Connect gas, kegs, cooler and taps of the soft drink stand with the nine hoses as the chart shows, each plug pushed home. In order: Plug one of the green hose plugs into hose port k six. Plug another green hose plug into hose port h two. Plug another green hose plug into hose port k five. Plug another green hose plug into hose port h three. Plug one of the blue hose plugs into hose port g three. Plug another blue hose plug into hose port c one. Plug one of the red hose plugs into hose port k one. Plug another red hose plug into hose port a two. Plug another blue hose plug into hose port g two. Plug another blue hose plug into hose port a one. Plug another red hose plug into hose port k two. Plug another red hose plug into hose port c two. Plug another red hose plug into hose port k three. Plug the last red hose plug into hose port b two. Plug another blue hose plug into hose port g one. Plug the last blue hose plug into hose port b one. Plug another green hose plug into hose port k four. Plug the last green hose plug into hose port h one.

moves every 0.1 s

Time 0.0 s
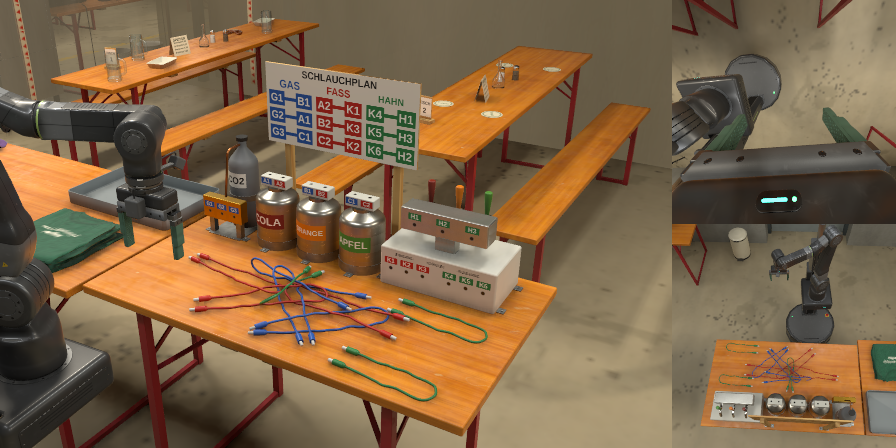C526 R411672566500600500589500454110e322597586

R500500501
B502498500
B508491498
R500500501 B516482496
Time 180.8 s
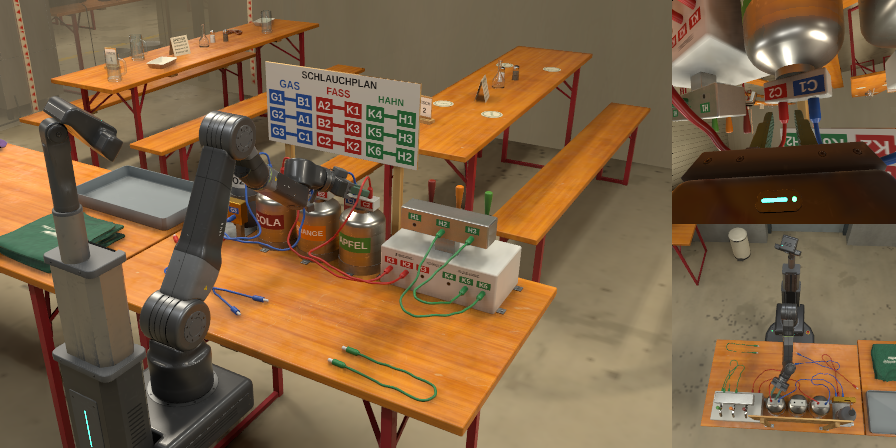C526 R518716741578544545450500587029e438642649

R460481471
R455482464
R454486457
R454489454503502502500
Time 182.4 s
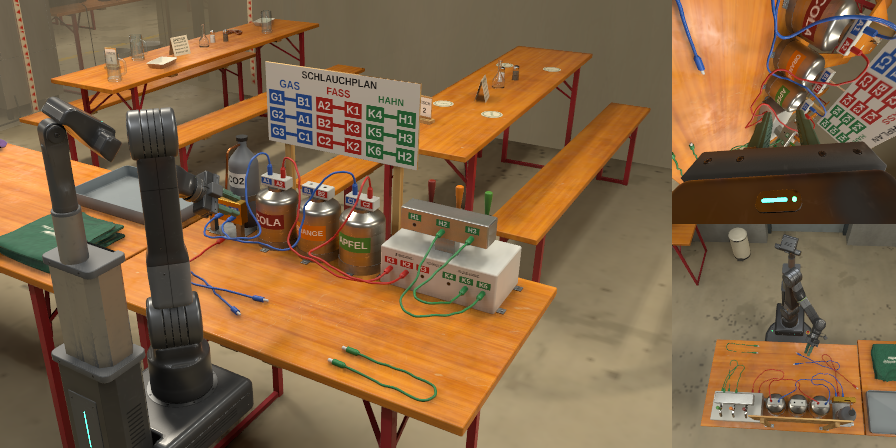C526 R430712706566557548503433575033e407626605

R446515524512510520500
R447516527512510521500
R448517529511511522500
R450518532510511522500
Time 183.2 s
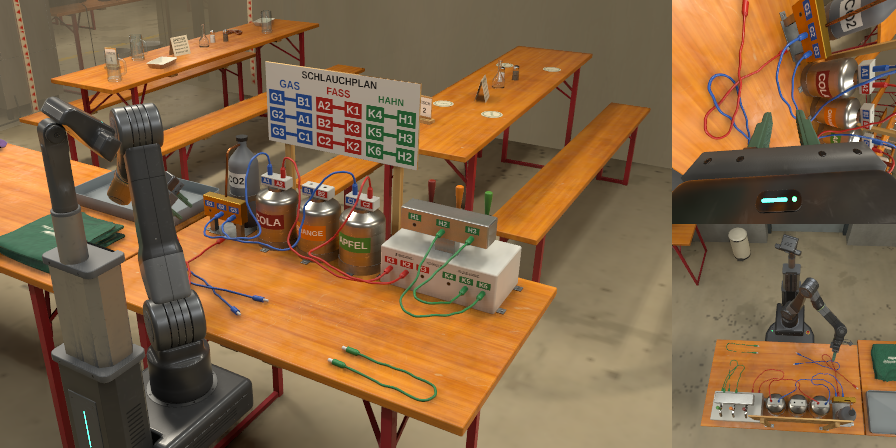C526 R389728734539577550565438544033e392631632

R465525546504510523500
R471526549503509523500
R475527551501508522500
R480527551500508521500
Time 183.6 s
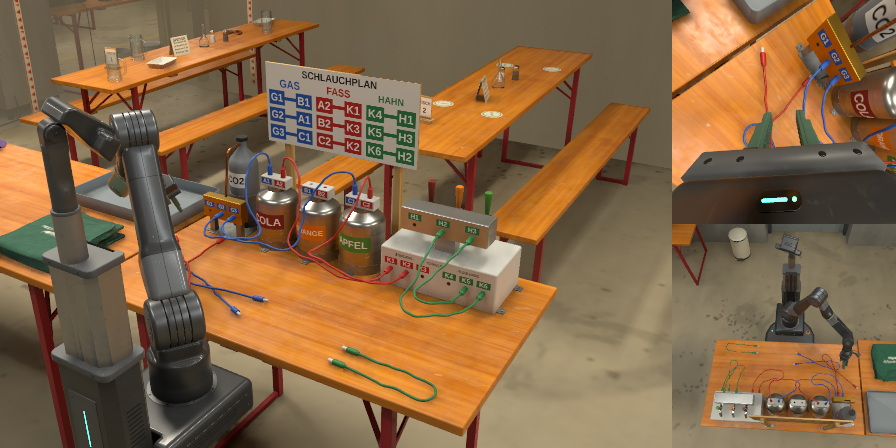C526 R378738753522585548585459533033e385640650

R483528552499508520500
R486528553499507518500
R487527553498506517500
R488525550498505516500
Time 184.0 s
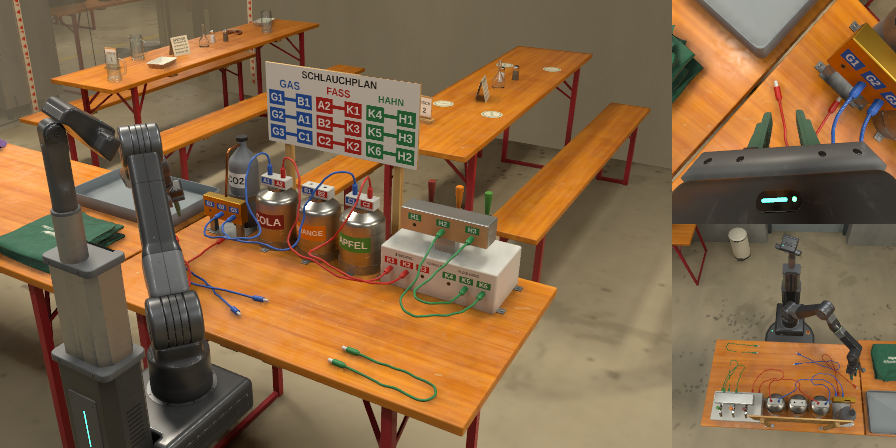C526 R371751775504589545596484523033e382654669

R489523546498505513500
R491519537498503509500
R494514526499502506500
R497506513
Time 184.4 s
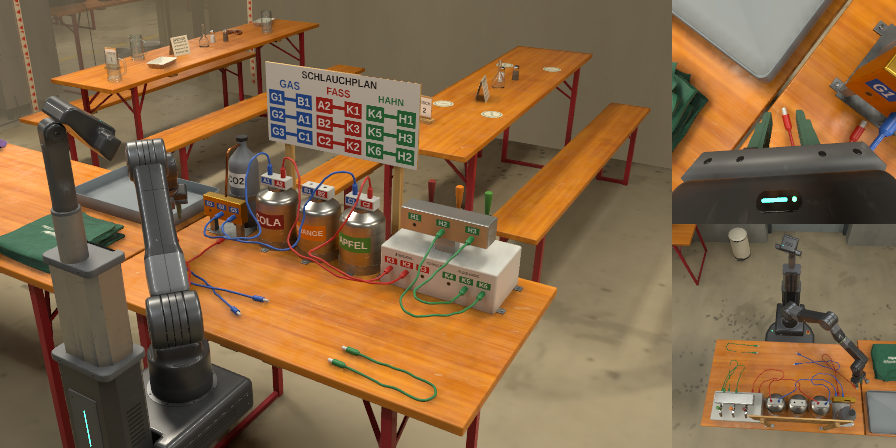C526 R367760792493591542598499518033e381669683

R499500503500500501500
hold
R501499499
hold
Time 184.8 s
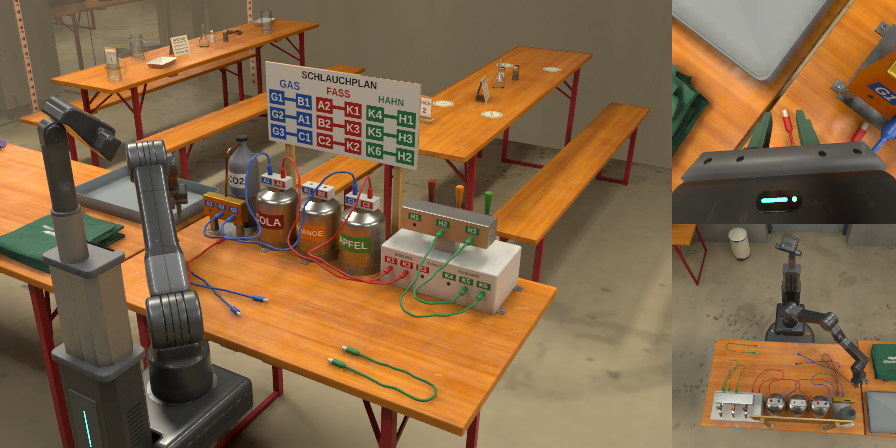C526 R367760793493591542598500518033e381670684

hold
hold
R501498499
hold
R501499499
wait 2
R502506495500498500500
R504514491500495501500
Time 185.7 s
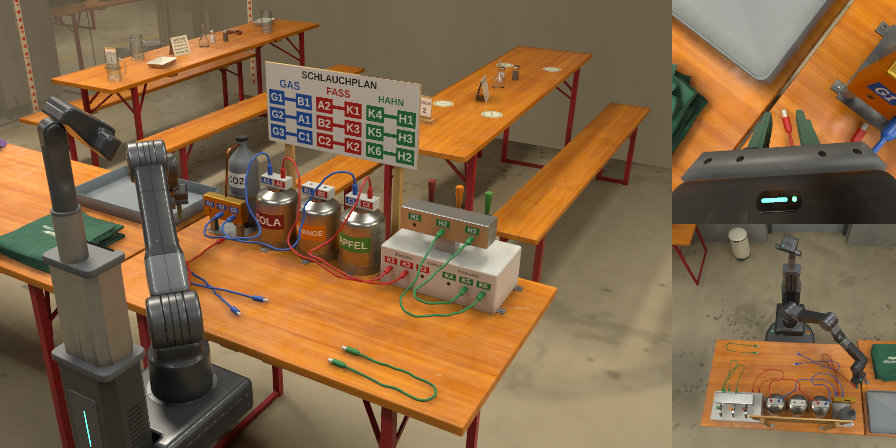C526 R367761792492591542598500519033e381670684

R504520490500491501500
R504523490501489500500
R503525492500491500500
R501523495500494500500
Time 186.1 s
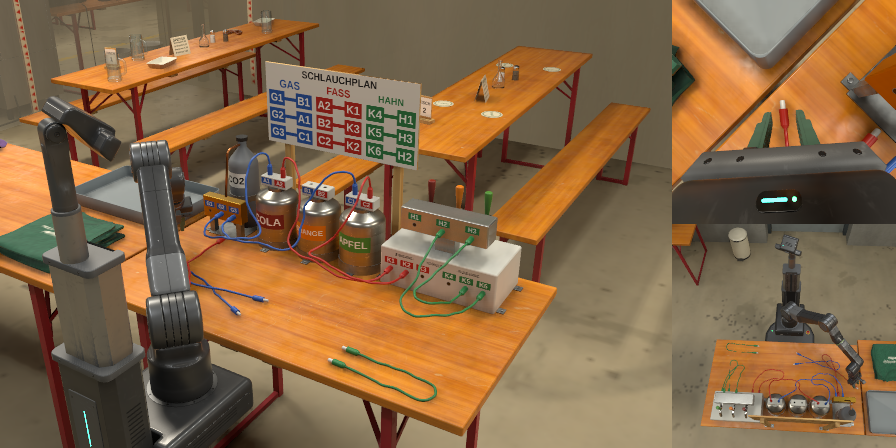C526 R368770789487590541595500531033e383671685

R500518498
R500513498
R500509498
R500505499
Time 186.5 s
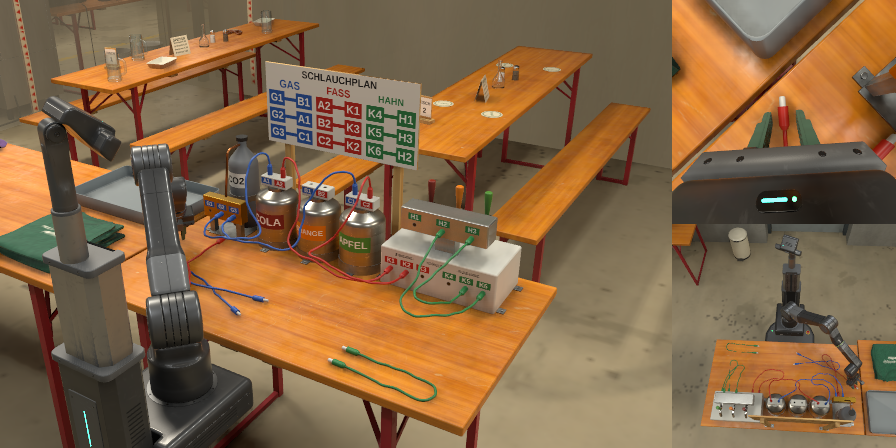C526 R368778788485590540594500534033e383674687

hold
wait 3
R500499499500500500466
hold
hold
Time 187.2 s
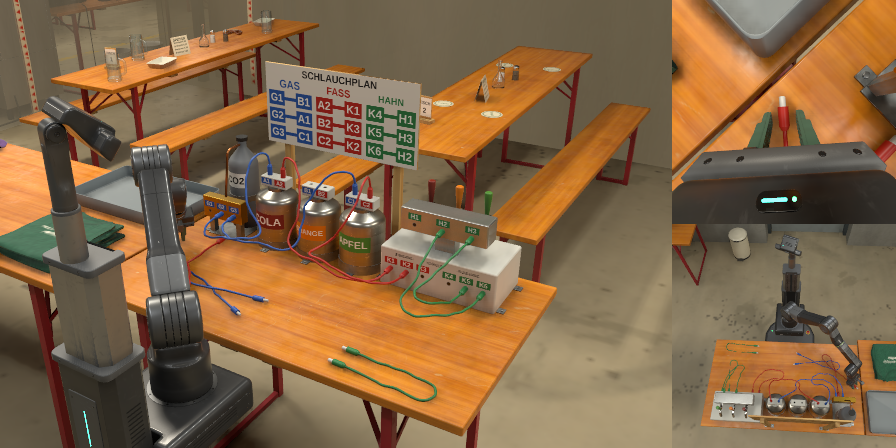C526 R368778788485591540594500534023e383674687

hold
hold
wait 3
R499487497
R498473494
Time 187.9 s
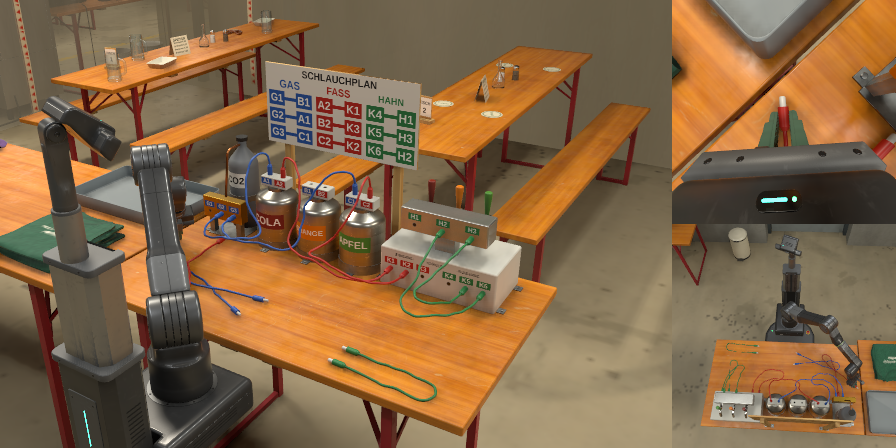C526 R368775788485590540594500534014e383673687

R495455491500501500500
R494444488500502500500
R493433486501503501500
R494427484502503501500
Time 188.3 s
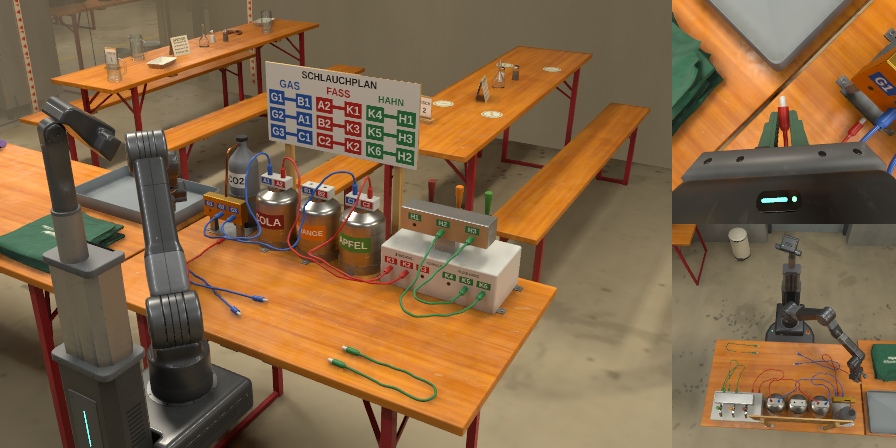C526 R366754784486590541595500532014e384661677

R494425484504504501500
R495425484506504502500
R497424485509504503500
R498423486511504503500
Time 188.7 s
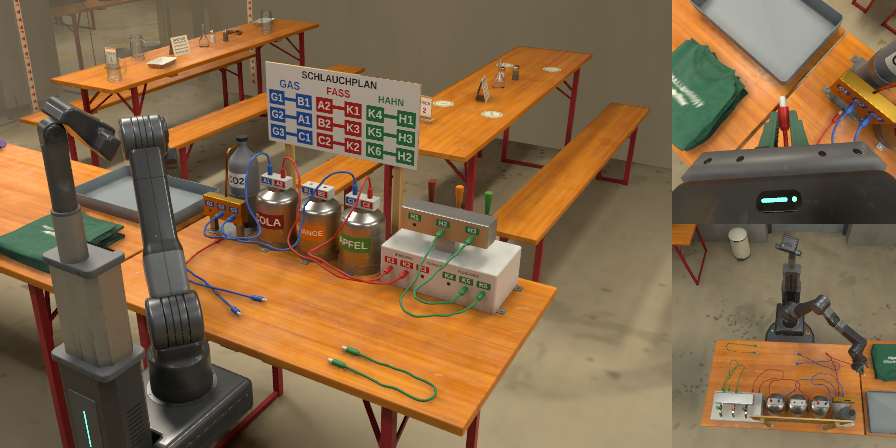C526 R364722778486586550596500526014e386646660

R499424486512504503500
R500424486513505503500
R502423486515505503500
R503423486515505503500
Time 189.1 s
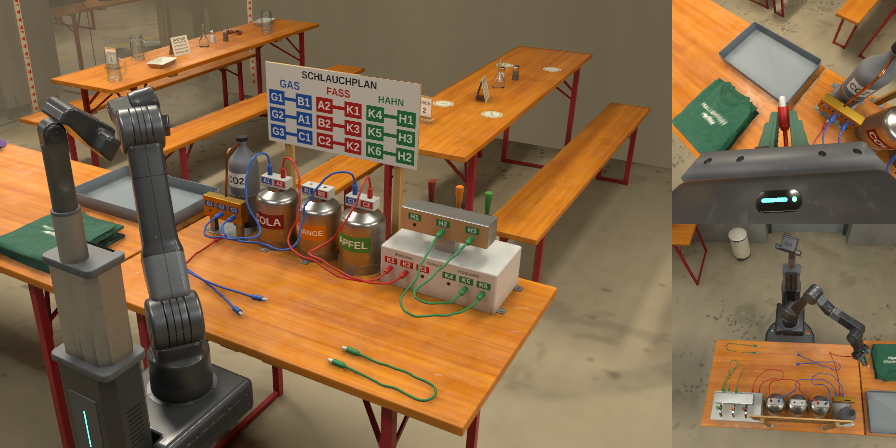C526 R364686771487572569598500519014e390636643

R505423486515505503500
R506423486515505503500
R507424485515505502500
R509424485513505502500
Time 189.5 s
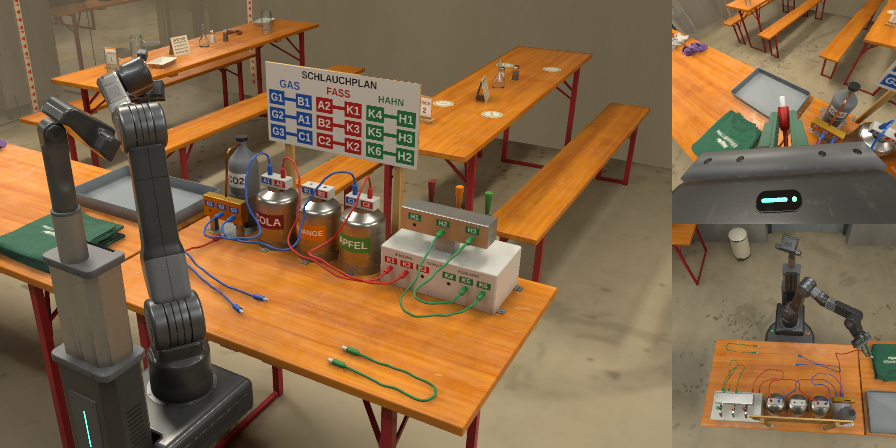C526 R366653765491555583599500511014e395630630

R511424484512506501500
R513424484510506501500
R515426483508506501500
R518429483505505500500
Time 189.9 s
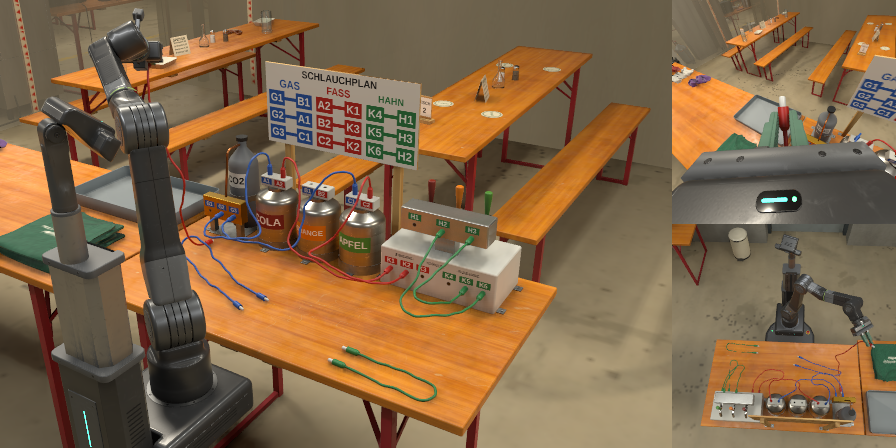C526 R371622759497543590600500503014e397628624

R520433483503505500500
R523437484501506500500
R526443485501506500500
R530450484501505500500
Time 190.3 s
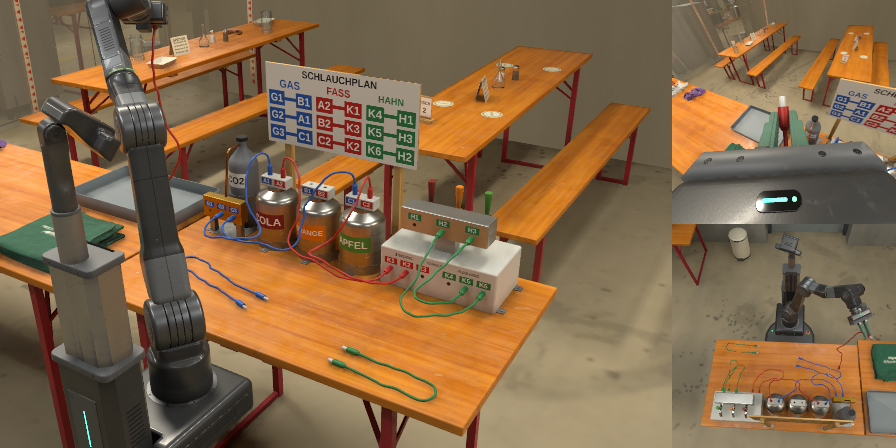C526 R381596752504542591600500495014e394630629

R541461479500505500500
R550474475500505500500
R550494474500505500500
R545513474500505500500
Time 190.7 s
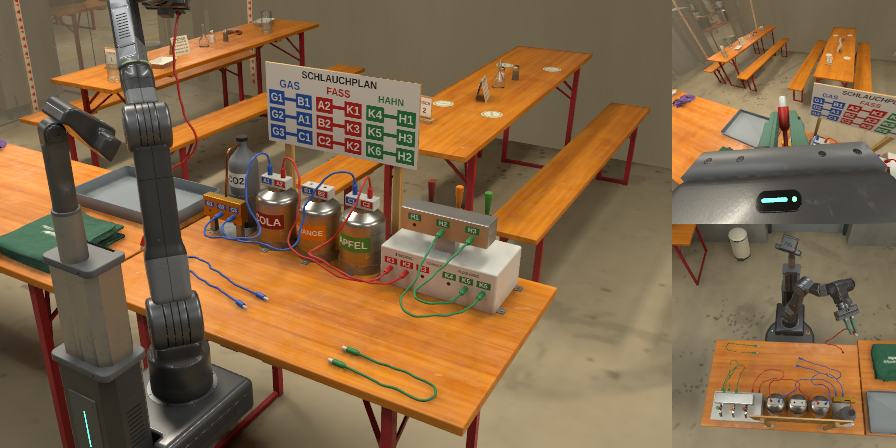C526 R401589742511542590599500488014e399629627

R544526474500505500500
R547533473500505500500
R550537472500505500500
R552540472499506500500
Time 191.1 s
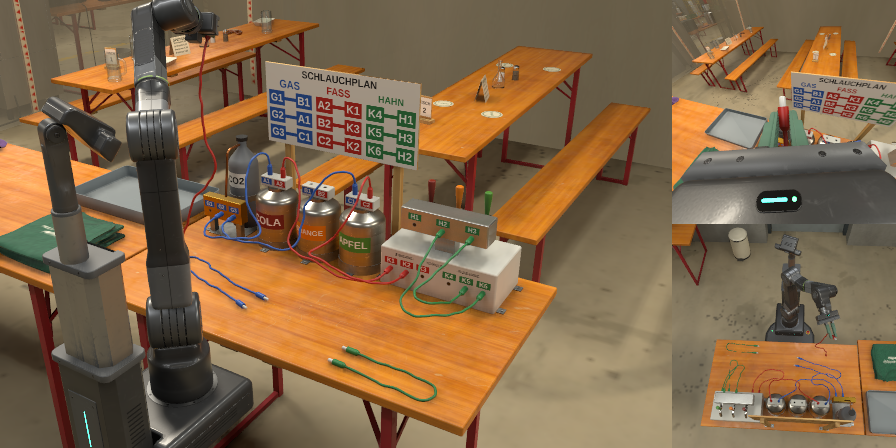C526 R421603731517541590598501481014e408625602

R552543472499506500500
R552545473498506500500
R552547473498506500500
R553549474497506500500
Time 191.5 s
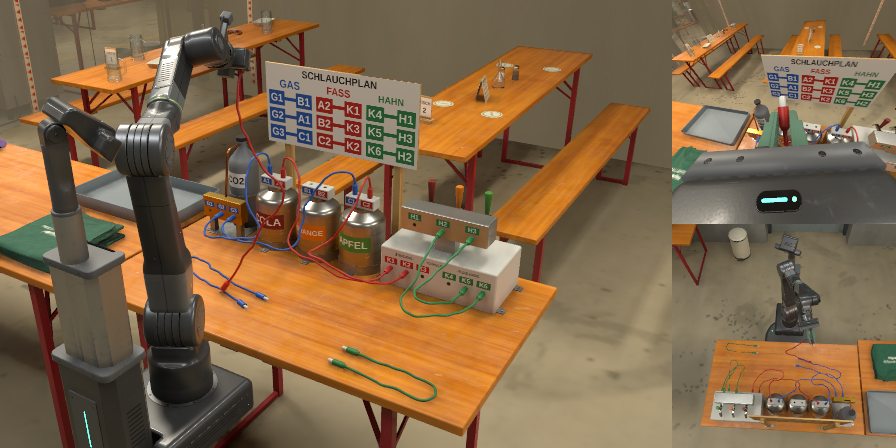C526 R440620721523542588597500474014e407627585

R552550474495506501500
R552551475494506502500
R551552476493506502500
R551553476492506502500
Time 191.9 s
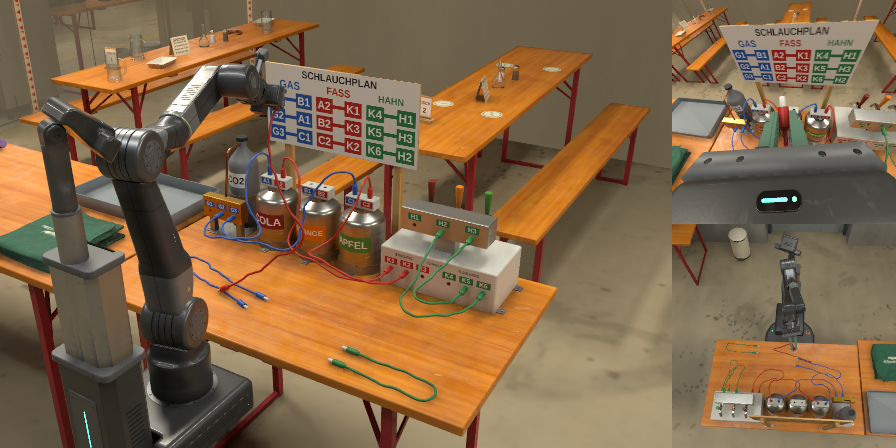C526 R465645708530550581594501466014e401627581

R550554477491506503500
R549555478490506504500
R549556478489505504500
R549557479489505504500
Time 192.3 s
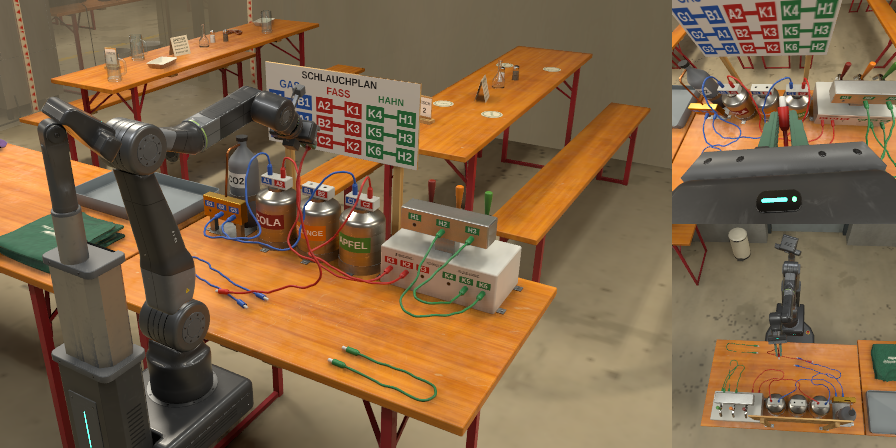C526 R483665699532561573591501459014e400626589

R548558479489505504500
R547559480488504505500
R546559481488504506500
R545560482488504506500
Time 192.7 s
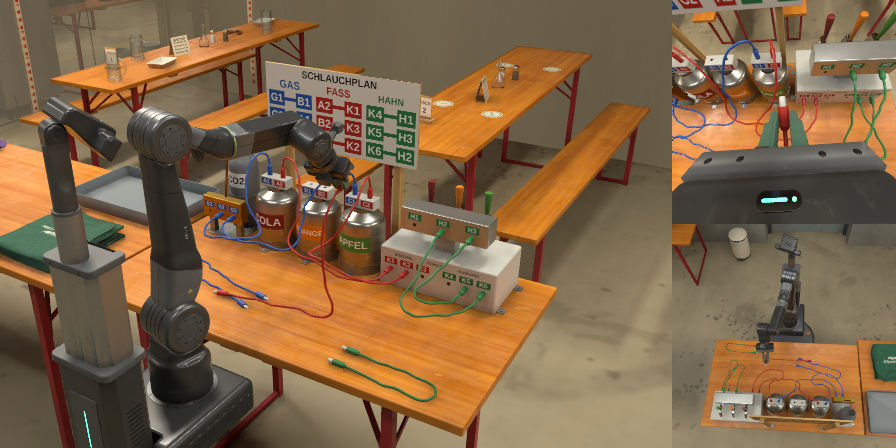C526 R503691690531574560589501454014e411625603

R544560483489504505500
R543561484490504505500
R542561485490504505500
R541562487491503504500
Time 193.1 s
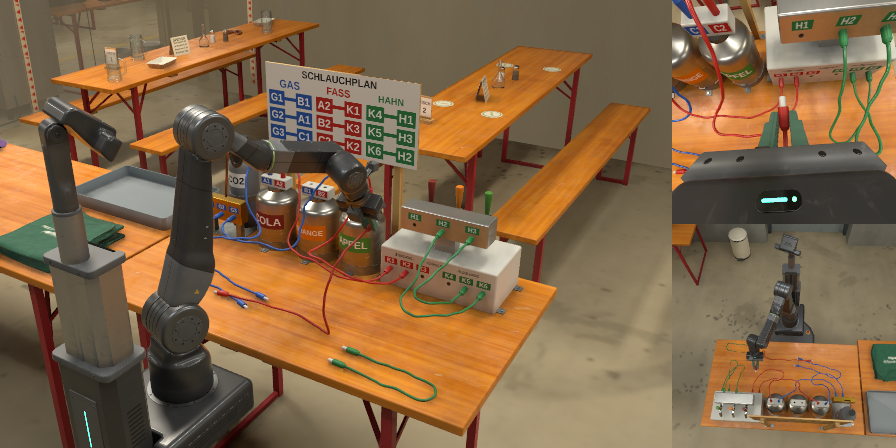C526 R524720682527585545586501448014e430629617

R540563490492501504500
R538564493493501504500
R537564499495501502500
R535562506497500501500
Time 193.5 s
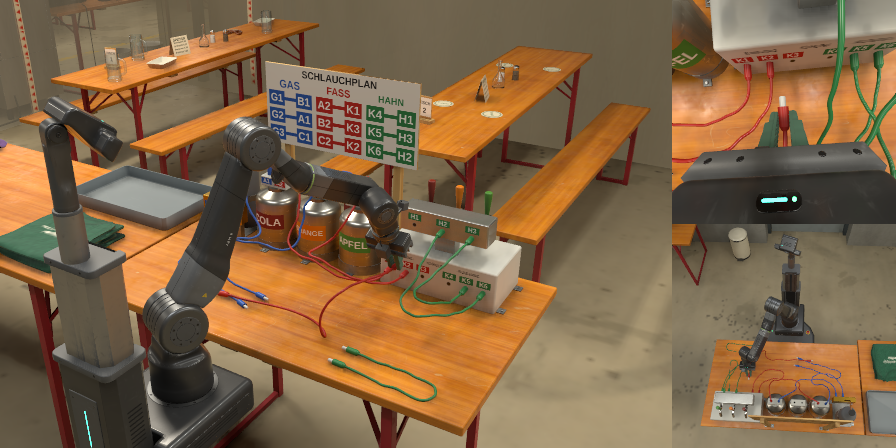C526 R539745680523590537585500447014e453640630

R531554515
R527542522
R520527523
R513515520
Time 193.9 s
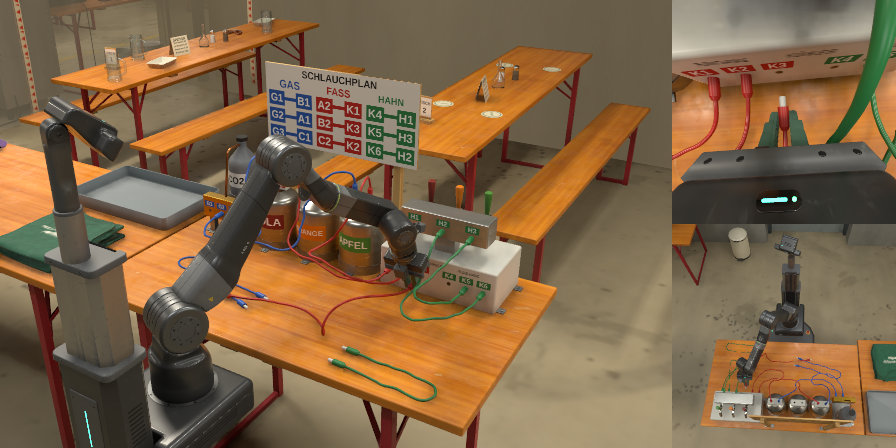C526 R552765688522591536585500448014e469654640

R506505512
hold
hold
R499499500
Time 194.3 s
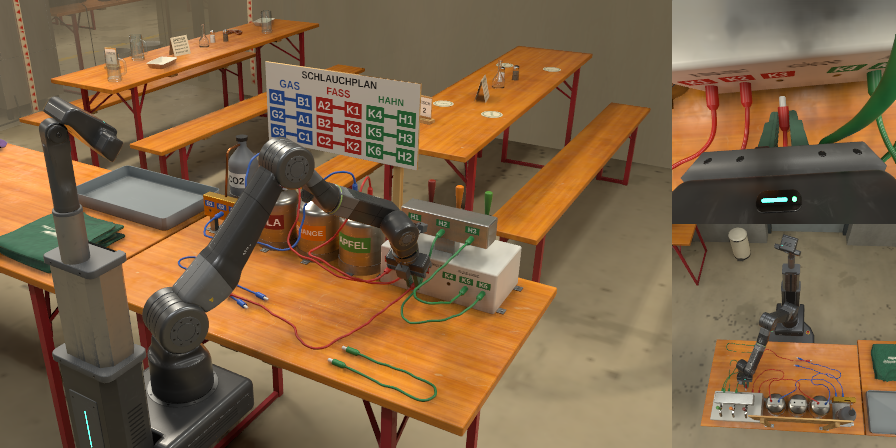C526 R553766690522590537585500448014e471656642

hold
hold
R498498500
R498498501
hold
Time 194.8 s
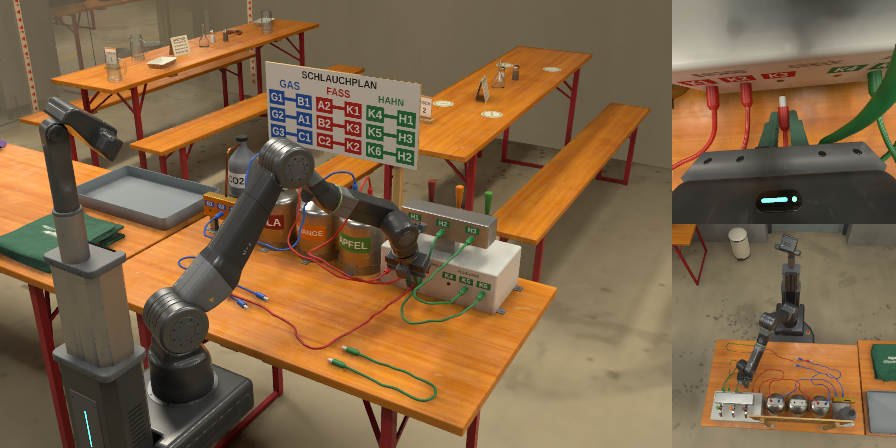C526 R553766690522590537585500448014e471656642

hold
hold
hold
R501499504
R504499508
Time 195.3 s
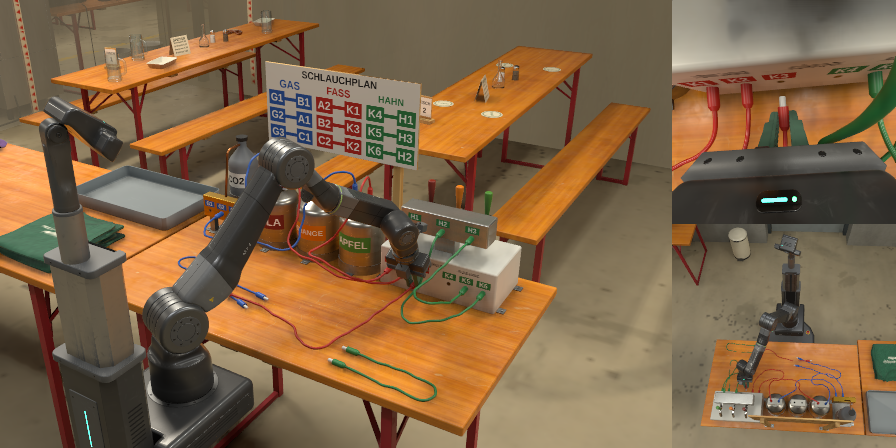C526 R553766691522590537585500448014e471656642

R505499510
R504499509
R503499508
R503498507501500499500
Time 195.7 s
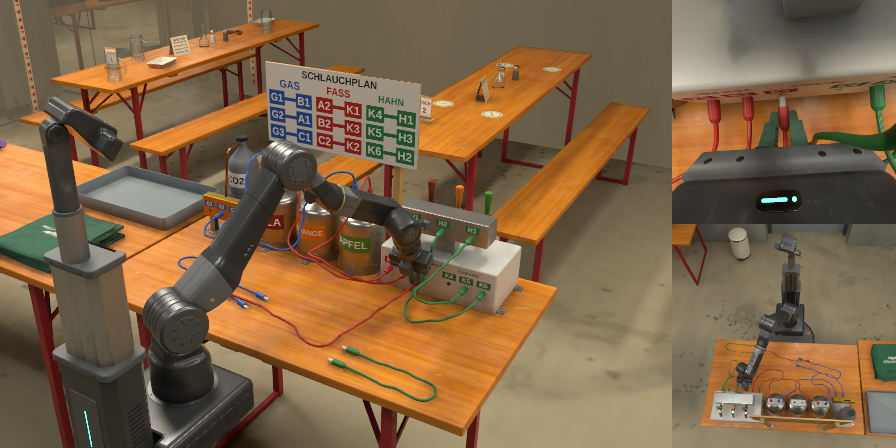C526 R555766695522590537585500447014e472658645

R503499506
R504499507
R505500509500499499500
R506500511
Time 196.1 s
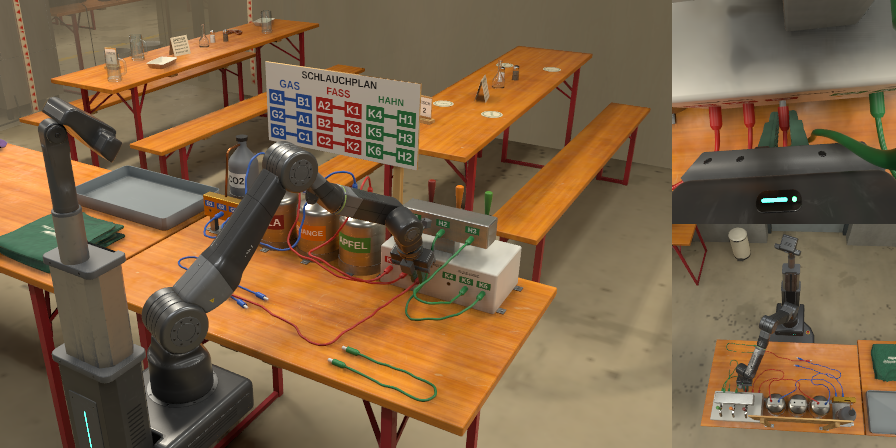C526 R557766697523590537585500448014e473660646

R505500509501500499500
R506500511
R507500512
R506500511
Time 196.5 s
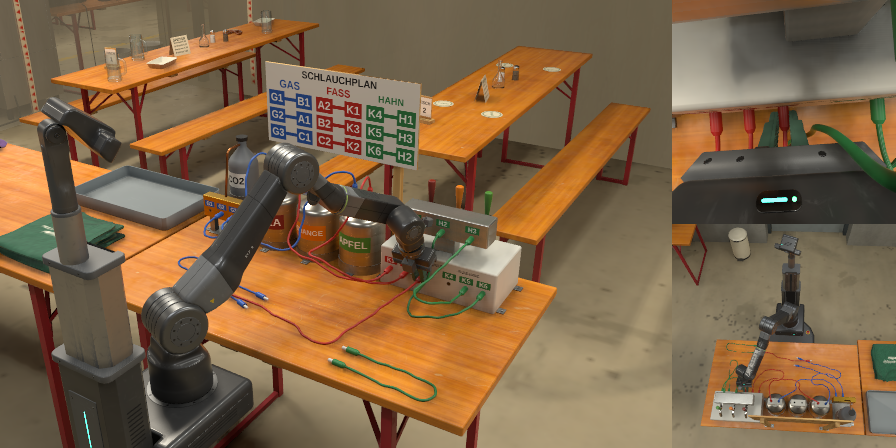C526 R557765699522590537585501447014e474661647

hold
hold
hold
R504500507501500498500
R501500502501500499500
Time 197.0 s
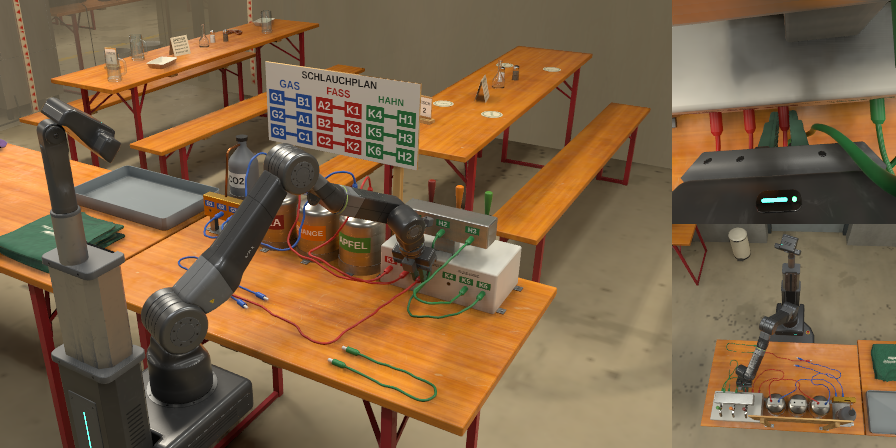C526 R557765699522591536585501447014e473661647

R499500500500500499500
R498500498
R497500498499499500500
hold
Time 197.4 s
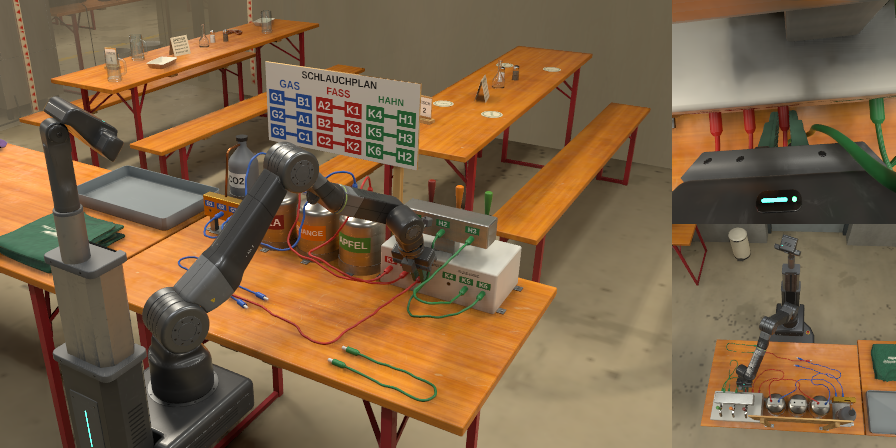C526 R557765699523590537585500447014e473660646

hold
R497500498499500501515
hold
hold
hold
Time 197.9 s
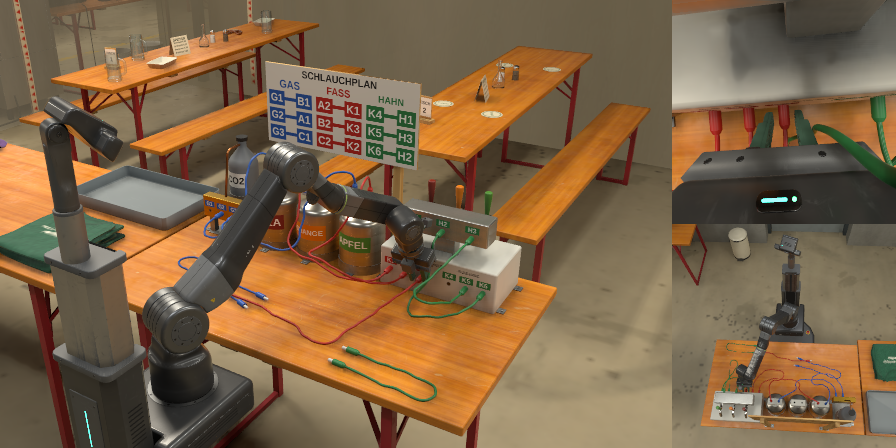C526 R557766698522590536585500447029e473660646

hold
hold
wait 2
R496487495500500500504
R493473490
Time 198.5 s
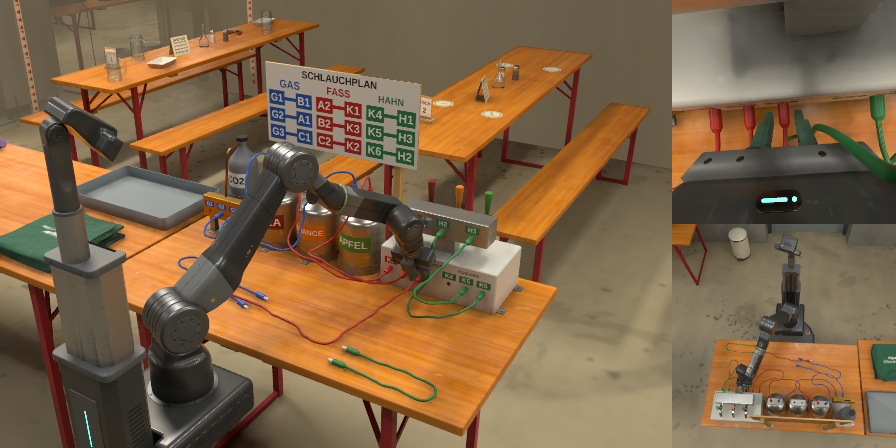C526 R556764697522591536585500447029e472659645

R490458484
R487449480
R483443476
R478444473500498500500
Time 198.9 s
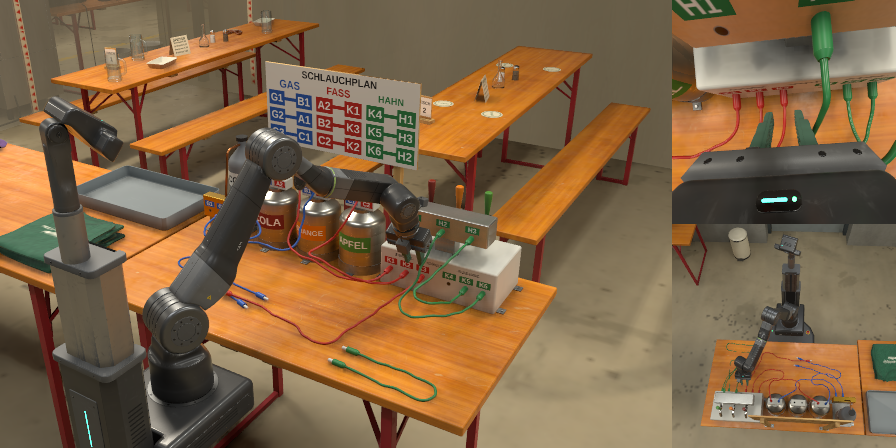C526 R551744689522591536585500447029e462647636

R466453474499494500500
R452464477498488500500
R440477485498484501500
R434487492498481501500
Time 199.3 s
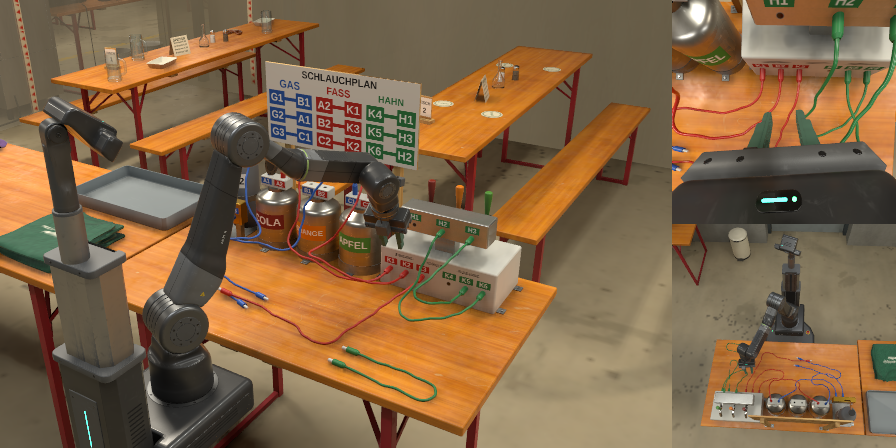C526 R533728680517591538592499460033e445635625

R432495499498479501500
R431499503498478501500
R432503505498477501500
R433505507499476501500
